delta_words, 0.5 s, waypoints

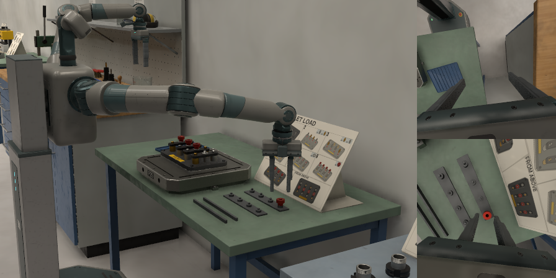R 243 627 1845, -1 100 1, 100 1 -6, 44. L -343 309 2863, 0 100 0, -47 0 88, 128. Base. Camera 703, 0 24 97, 100 0 0

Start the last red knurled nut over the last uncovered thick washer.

R right 2 down 41 near 3 ccw 2 tipright 1 L right 0 tipaway 0 B500500500
